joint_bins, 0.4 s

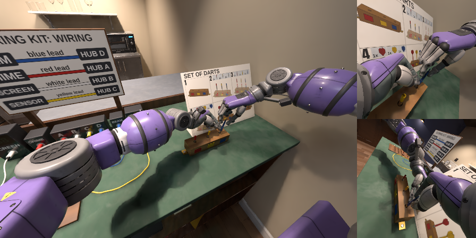R joints 142 89 -118 95 135 -63 -68, 443 -373 111, 8 19 -98, 48 86 20, 6, tips 15 32 125, 15 61 125, 6 44 74, -10 40 66. L joints 103 -11 -93 63 94 -22 48, 454 -359 77, -46 -67 -58, -83 56 0, 0, tips 12 -44 124, 17 -51 125, 6 -44 67, -10 -41 60. Torso joints 415. Base. Head -24 38. Camera 171 -34 428, 72 -32 -62, -41 -91 0

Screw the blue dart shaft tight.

122 115 129 111 143 107 94 16 128 128 128 128 128 128 128 128 128 128 128 128 128 128 128 128 128 128 128 0 128 128 128 128 128 128 128 128 128 128 128 128 128 128 128 128 128 128
